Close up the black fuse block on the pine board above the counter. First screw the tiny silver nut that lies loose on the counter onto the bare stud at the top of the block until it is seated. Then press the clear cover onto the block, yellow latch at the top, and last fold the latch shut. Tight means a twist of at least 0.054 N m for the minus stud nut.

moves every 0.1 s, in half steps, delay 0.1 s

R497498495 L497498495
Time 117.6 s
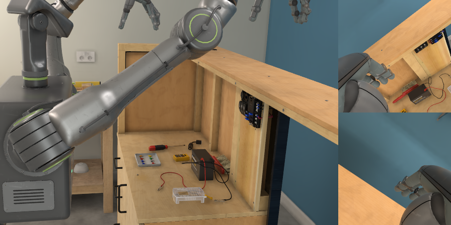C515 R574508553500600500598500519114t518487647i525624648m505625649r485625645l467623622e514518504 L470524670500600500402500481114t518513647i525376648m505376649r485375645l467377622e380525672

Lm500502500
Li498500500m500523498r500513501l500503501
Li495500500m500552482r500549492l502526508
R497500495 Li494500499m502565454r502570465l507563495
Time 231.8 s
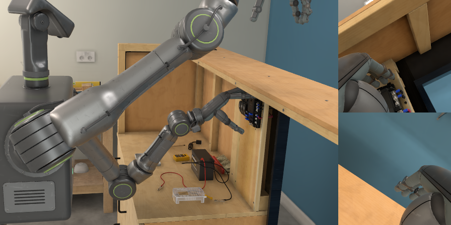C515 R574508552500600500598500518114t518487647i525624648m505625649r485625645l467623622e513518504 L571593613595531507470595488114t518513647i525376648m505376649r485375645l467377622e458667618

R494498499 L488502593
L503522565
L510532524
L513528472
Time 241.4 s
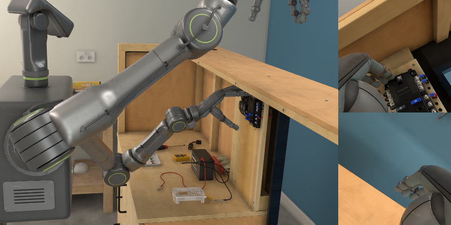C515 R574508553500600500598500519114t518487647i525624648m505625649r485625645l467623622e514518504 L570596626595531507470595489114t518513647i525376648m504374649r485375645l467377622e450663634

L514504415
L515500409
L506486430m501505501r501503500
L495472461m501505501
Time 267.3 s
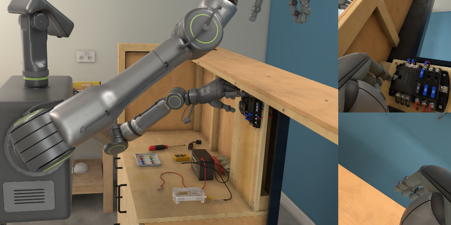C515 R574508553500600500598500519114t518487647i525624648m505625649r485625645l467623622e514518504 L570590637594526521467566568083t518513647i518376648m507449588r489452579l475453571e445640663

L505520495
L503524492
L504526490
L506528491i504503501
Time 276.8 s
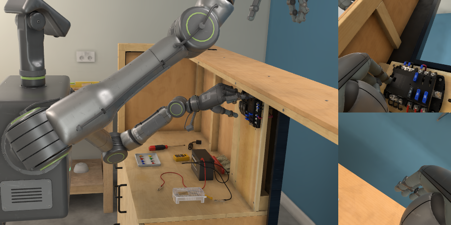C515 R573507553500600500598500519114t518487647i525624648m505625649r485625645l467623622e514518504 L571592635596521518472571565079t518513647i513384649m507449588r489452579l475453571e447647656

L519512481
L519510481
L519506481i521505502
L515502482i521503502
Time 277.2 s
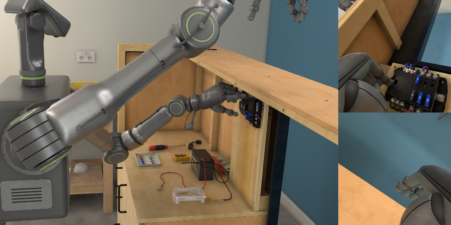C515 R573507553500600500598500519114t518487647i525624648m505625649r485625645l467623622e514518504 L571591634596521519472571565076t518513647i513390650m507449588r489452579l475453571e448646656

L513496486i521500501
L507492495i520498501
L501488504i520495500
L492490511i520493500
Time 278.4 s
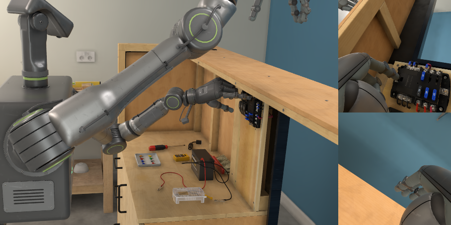C515 R574508552500600500598500519114t518487647i525624648m505625649r485625645l467623622e513518504 L568589637594526521467566568080t518513647i532382650m507449588r489452579l475453571e443639664

Li488494498
Li490496498
hold
Li498500500
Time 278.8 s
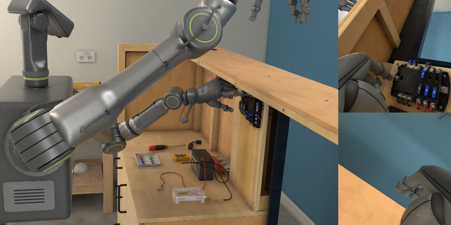C515 R574507553500600500598500519114t518487647i525624648m505625649r485625645l467623622e513518504 L567589637594526521467566568083t518513647i518376648m507449588r489452579l475453571e443639665

hold
hold
R497500493
L489500492504500503500t500497501i500503501
L475502490510502504500
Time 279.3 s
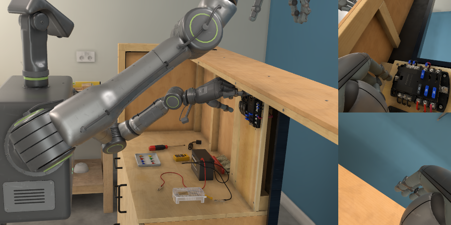C515 R574508553500600500598500519114t518487647i525624648m505625649r485625645l467623622e513518504 L567589637594526521467566568083t518513647i518376648m507449588r489452579l475453571e443639665

L449508487521502508500
L424512481531504511500
L406520478537504519500
L400528477541506523500
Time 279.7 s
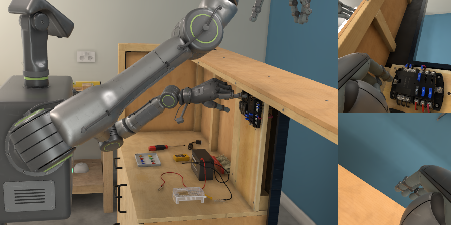C515 R574508553500600500598500519114t518487647i525624648m505625649r485625645l467623622e513518504 L561590636593527523465558574078t518510648i518379649m507449588r489452579l475453571e438637668

L406540480542506529500
L420554482539506535500
L435568487532506540500
L451578490527506543500
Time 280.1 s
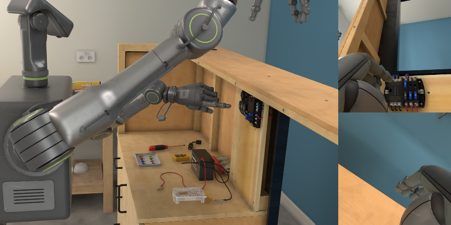C515 R574507553500600500598500519114t518487647i525624648m505625649r485625645l467623622e513518504 L545598633589536528460532586078t518510648i518379649m507449588r489452579l475453571e425627678

L459584493523506546500
L463588494520508548500
L462588496516508549500
L464588496514510549500
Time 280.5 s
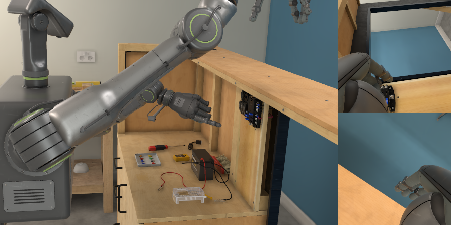C515 R574508553500600500598500519114t518487647i525624648m505625649r485625645l467623622e513518504 L538613632579553531458510590078t518510648i518379649m507449588r489452579l475453571e426627677

L464586496512512551500
L466584496508514550500
L468582497506514550500
L470582497502516549500
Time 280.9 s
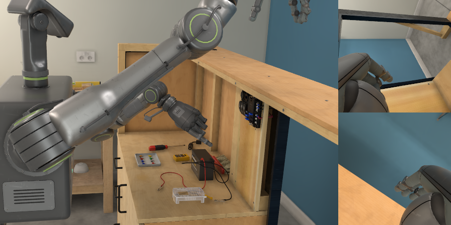C515 R574508553500600500598500519114t518487647i525624648m505625649r485625645l467623622e513518504 L532628632564571530464494593078t518510648i518379649m507449588r489452579l475453571e431632673

L470578497500516551500
L472576497496518550500
L474572498494518550500
L476572500490518549500
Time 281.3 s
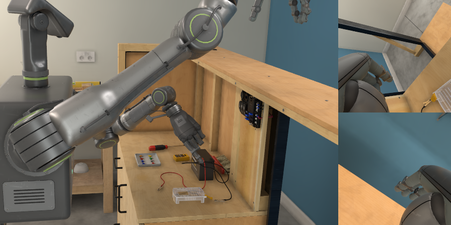C515 R574508553500600500598500519114t518487647i525624648m505625649r485625645l467623622e513518504 L527642632545586524476486596078t518510648i518379649m507449588r489452579l475453571e437638668

L480572501488514547500
L484576499484512546500
L488580500480506545500
L494582501477500543500
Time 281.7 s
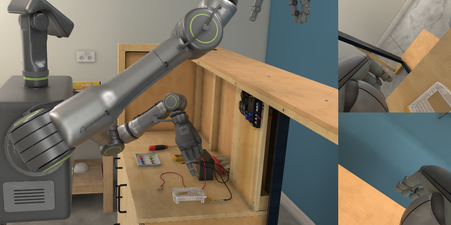C515 R574508553500600500598500519114t518487647i525624648m505625649r485625645l467623622e513518504 L523653632526595516486487598078t518510648i518379649m507449588r489452579l475453571e442642663

L500574502478496537500
L502560502481496529500
L502540500489496518500
hold
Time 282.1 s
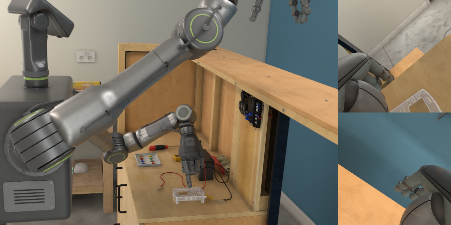C515 R574508553500600500598500519114t518487647i525624648m505625649r485625645l467623622e513518504 L522667632502600502488498599078t518510648i518379649m507449588r489452579l475453571e447647656

L498506498499498504500
hold
L498498498500500500500
hold
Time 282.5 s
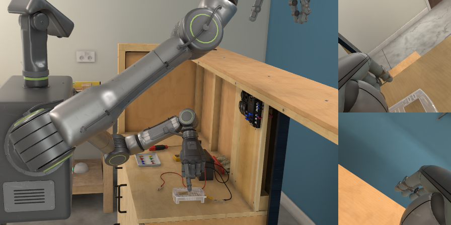C515 R574508553500600500598500519114t518487647i525624648m505625649r485625645l467623622e513518504 L522669632499600500487499599078t518510648i518379649m507449588r489452579l475453571e447648655

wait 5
L500496498
hold
hold
L498498498
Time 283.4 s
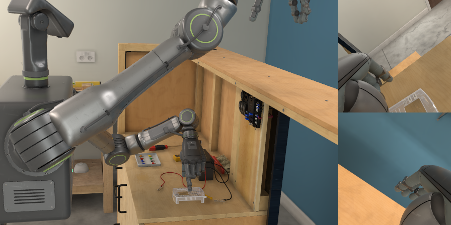C515 R574508553500600500598500519114t518487647i525624648m505625649r485625645l467623622e513518504 L522669632500600500487500599078t518510648i518379649m507449588r489452579l475453571e447648655

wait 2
Li500499500m500500501
Lt500501500i502499500m500499514r500502506l501501502
Lt500502500i504498500m499487538r499499529l502504515
Lt500502499i506497499m498454555r495469559l499489545
Lm498431545r496435559l492452556
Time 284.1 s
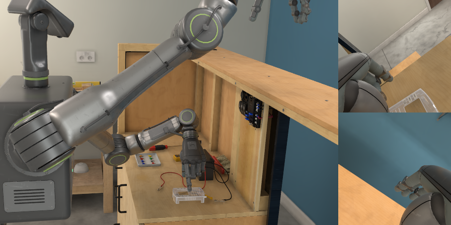C515 R574508553500600500598500519114t518487647i525624648m505625649r485625645l467623622e513518504 L522669632500600500487500599082t518511647i521378649m506444614r488454597l476457580e447648655

Lm499440523r496431536l489427537
Lt500501500m500472504r501455508l493438509
Lm500489499r501478498l499468494
Lr501489498l501489495
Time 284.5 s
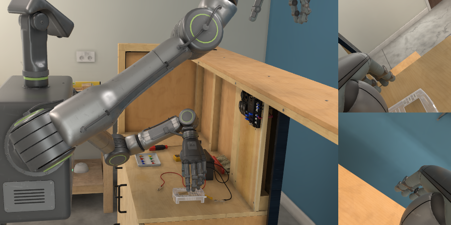C515 R574508553500600500598500519114t518487647i525624648m505625649r485625645l467623622e513518504 L522669632500600500487500599114t518512647i524381650m505379649r484386646l466391628e447648655

Lm500496500l500494497
hold
Ll500497499
L498498500t500494501i501498499m500502500r500502500l500499500
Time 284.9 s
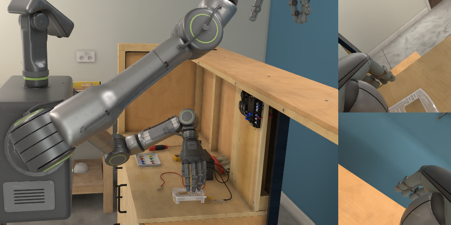C515 R574508553500600500598500519114t518487647i525624648m505625649r485625645l467623622e513518504 L522669632500600500487500599114t518513647i524381650m505375649r485375644l467378623e447648655

L502508502t500491501i501501499m500506500r500506500l500503502
L507522509t500492501i501501499m500509500r500509500l500506503
L510536512t500494500i500499498m500505500r500506500l500508504
L510542514i500496498m500505500r500506500l500502501
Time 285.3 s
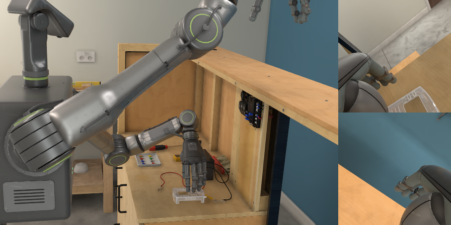C515 R574508553500600500598500519114t518487647i525624648m505625649r485625645l467623622e513518504 L523672633499600500487500599101t518504648i525386651m505383649r485383644l467383625e448648654

L509544510m500504500l501500500
L503542505i500501499l500501500
L500540500i500504500l500501501
L498534498500500498500t500499500i500502500
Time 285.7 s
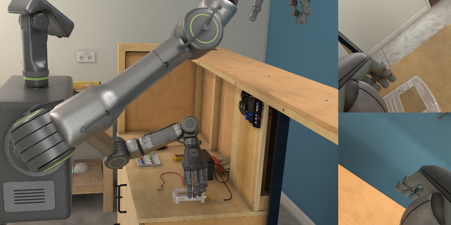C515 R574508553500600500598500519114t518487647i525624648m505625649r485625645l467623622e513518504 L524679635499600500487500599098t518502648i525385649m505387649r485386644l467385626e447651652

L498524498i500502500l500502501
Ll500501501
hold
L498498498
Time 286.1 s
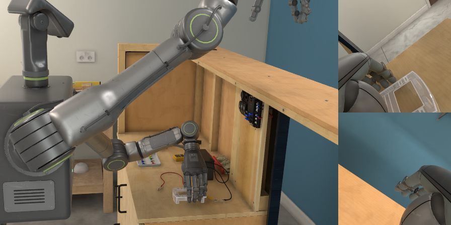C515 R574508553500600500598500519114t518487647i525624648m505625649r485625645l467623622e513518504 L524683635500600500487500599096t518501648i525387649m505387649r485386644l467385627e446652651

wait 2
Lt500496500i500503500m500503500r500504500l500503501
Lt500494500i500504500m500505500r500506500l500505502
Li500504500m500505500r500506500l500505502
Lt500494500i500504500m500505500r500506500l500505501
